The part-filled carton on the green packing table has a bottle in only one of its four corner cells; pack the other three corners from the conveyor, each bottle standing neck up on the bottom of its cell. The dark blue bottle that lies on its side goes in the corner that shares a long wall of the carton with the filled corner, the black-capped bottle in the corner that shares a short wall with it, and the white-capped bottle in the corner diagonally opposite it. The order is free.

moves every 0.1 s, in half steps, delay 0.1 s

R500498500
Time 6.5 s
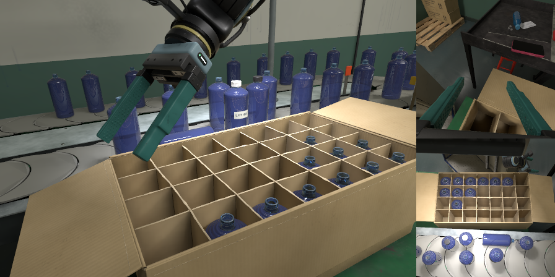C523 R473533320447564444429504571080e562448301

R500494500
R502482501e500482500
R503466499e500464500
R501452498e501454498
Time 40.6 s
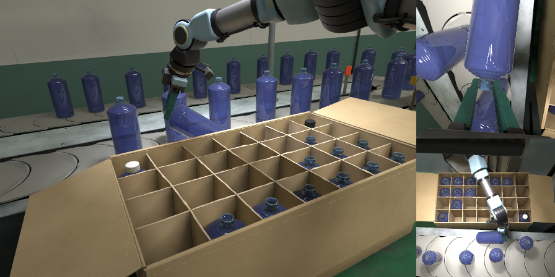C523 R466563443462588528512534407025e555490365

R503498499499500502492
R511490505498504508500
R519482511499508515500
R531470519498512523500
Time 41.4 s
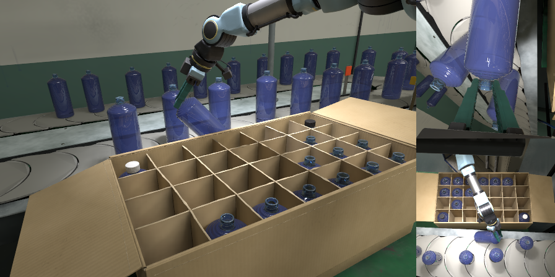C523 R475555449445578531491531405025e572484369

R533468518495516533500
R531470515495516533500
R531474515495516533500
R529480514495516533500
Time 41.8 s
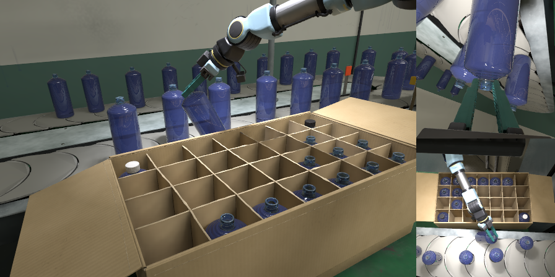C523 R481548453431563536473523407025e587483371

R531484515495516533500
R529490514495516533500
R531496515495516533500
R527500513496516531500
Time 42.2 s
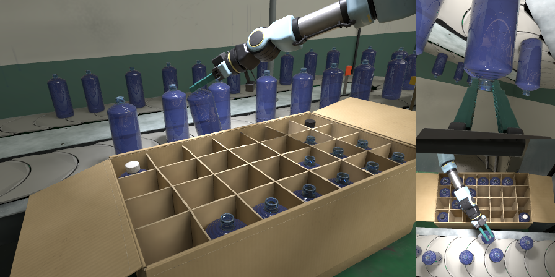C523 R488546456423547543457510410025e601488373

R525502512496514527500
R517508506498508517500
R510512503500504509521
R503508499
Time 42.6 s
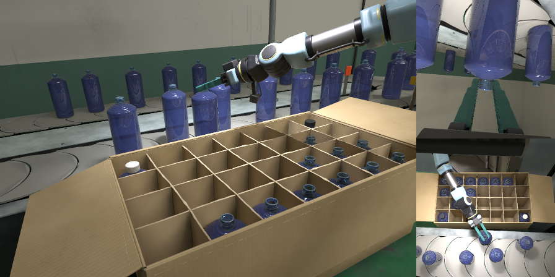C523 R492547459420535548449501414025e610498374

hold
hold
hold
hold
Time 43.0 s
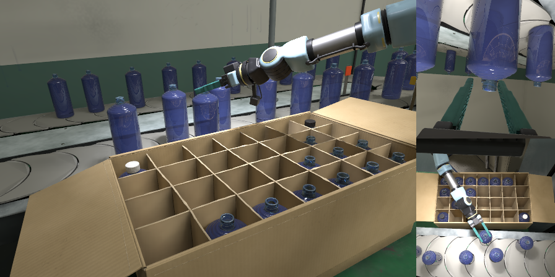C523 R493548459420534549448500414046e611499374

hold
R499500497495504496500
R499500497489508490500
R499496497483512485500
R504498497480516481500
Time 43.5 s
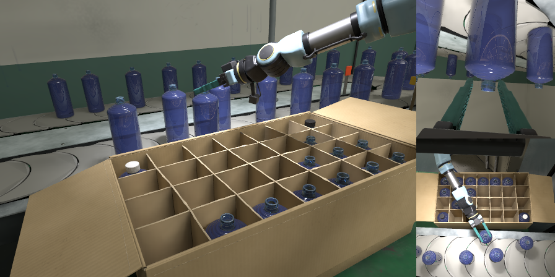C523 R492549459423540550445498416046e608493373

R504496497477520478500
R505496498477520478500
R505494498477520478500
R505498498476520475500
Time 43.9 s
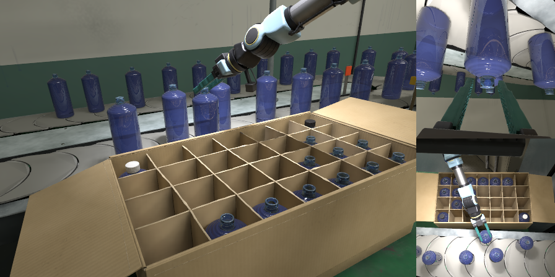C523 R493549458438559551434494425046e590473367

R502496496478520476500
R504496497477520478500
R505498498477520478500
R504500497477520478500
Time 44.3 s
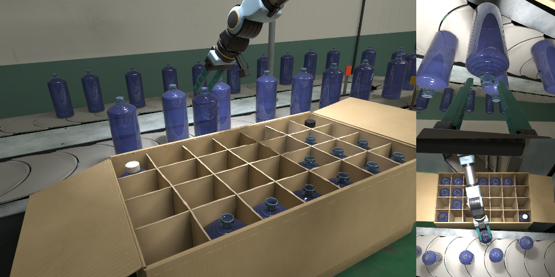C523 R494548458456577547423494437046e572465360

R503500495477520478500
R504498495477518478500
R502498496482514482500
R502500496486510487500
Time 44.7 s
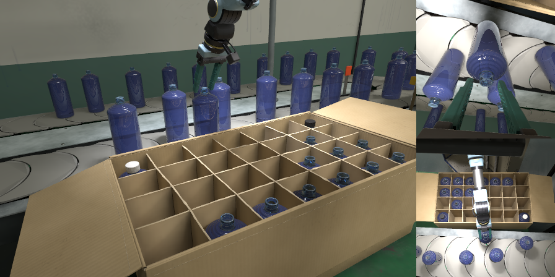C523 R494548458475589538414498448046e558471358

R502498496493506492500
hold
hold
hold
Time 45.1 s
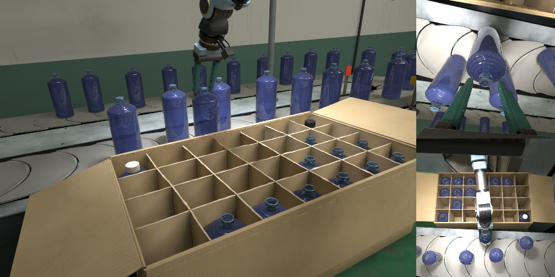C523 R494548457481592534412500452046e553477359

R506504492498500499500
R511508486496500498494
hold
R503500495498500499494
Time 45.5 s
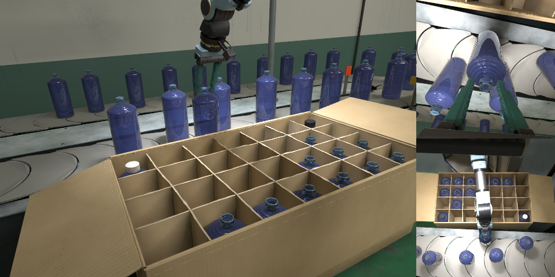C523 R496549456482593533412500452040e554476359

hold
R501498498500500500494
hold
R500498500500500500494
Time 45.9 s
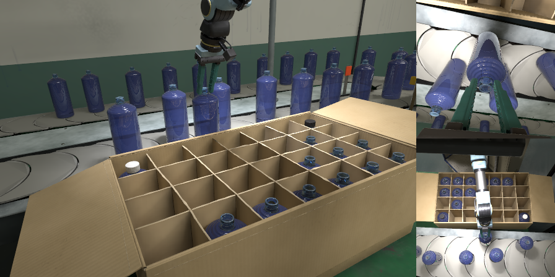C523 R496550455482593533412500452030e554475359

R500498500
R501498498500500500494
hold
R501498498500500500494
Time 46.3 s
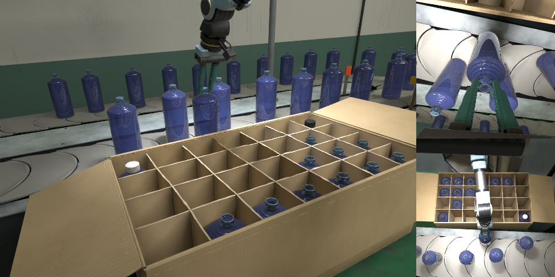C523 R496550455482593533412500452025e554476359

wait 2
R501480498
R501460498
R503430493
R504408487500498500500
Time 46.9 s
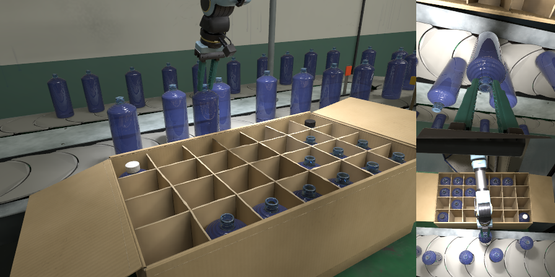C523 R496546455482593532412500452025e554475358

R504392478502496501500
R503396466500494500500
R500416440500490500500
R494444412500488500500
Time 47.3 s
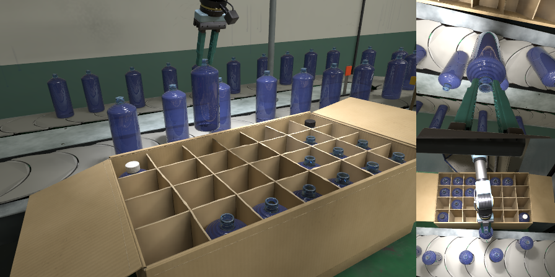C523 R497525451481593532414500449025e556465354

R490468393500486500500e537402433
R488490387498484499500
R487500385498484499500
R485500384500484500500
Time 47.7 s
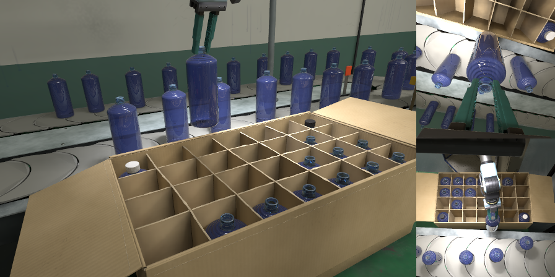C523 R495518430478593531419500441025e563445340

R487500385500484500500
R486500387498484499500
R486500387498484499500
R487500385498484499500
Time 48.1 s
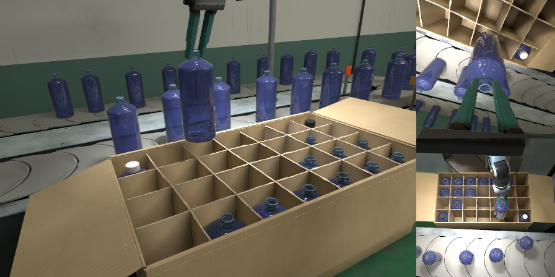C523 R491518406474592528427500432025e568433325

R487498385498484499500
R486498387500484500500
R486500387500484500500
R486500387498484499500
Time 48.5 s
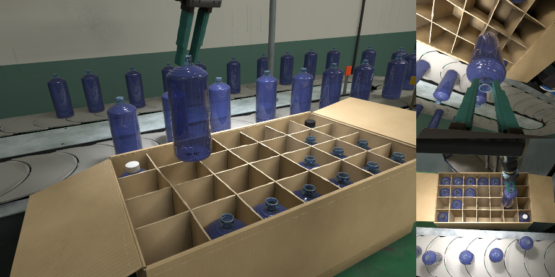C523 R488518381471593525436500424025e571425312

R486500387498484499500
R486498387500484500500
R486500387500484500500
R487500389500484500500
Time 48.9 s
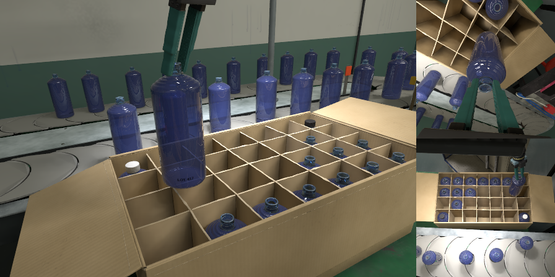C523 R485518357469593521445500416025e575420300

R489504404498486499500
R491508418498488499500
R493512437500490500500
R497510456499492502500
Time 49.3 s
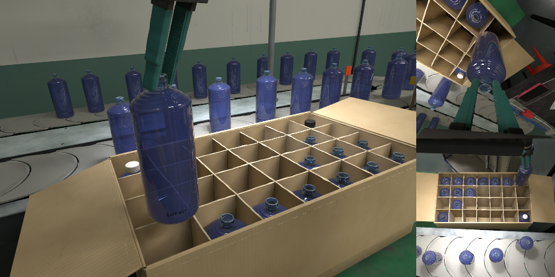C523 R483519335467593517454500411025e577418292

R498506477
hold
hold
hold
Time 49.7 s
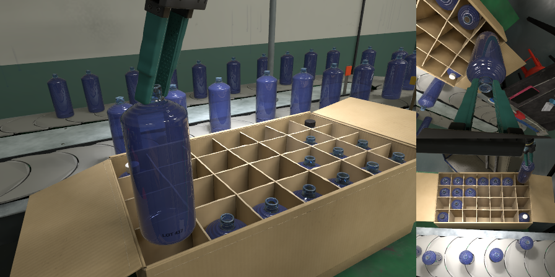C523 R482521329466593516457500410025e577418290

hold
hold
R502500501
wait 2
R500498500
hold
R500500500
R503510499
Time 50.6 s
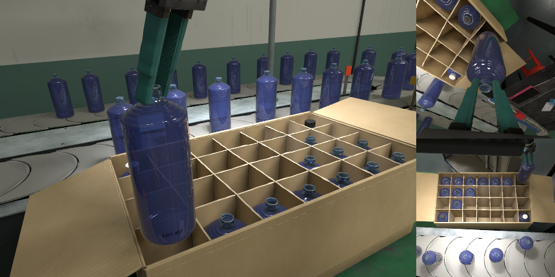C523 R482521330466593516457500410025e577418291

R505522498
R504530500
R502532501
R500536500
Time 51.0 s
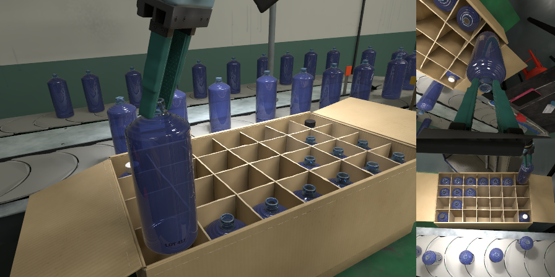C523 R483527330466593516457500410025e576418292

R501542498
R501562498
R500580500
R500592500
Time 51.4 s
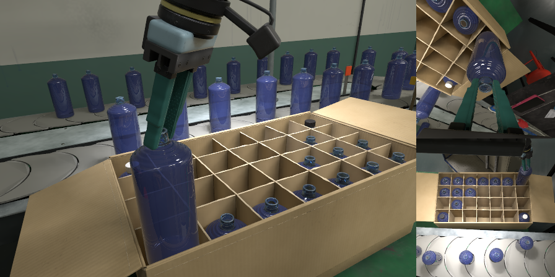C523 R482538329466593516457500410025e571420296

R500594500
R500596500
R500596500
R500594500
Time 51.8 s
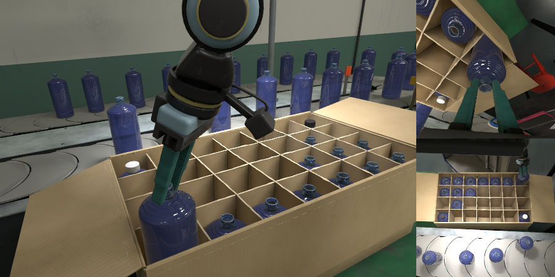C523 R482559329466593516457500410025e557426302

R502590501
R502570501
R500546500
R501532498
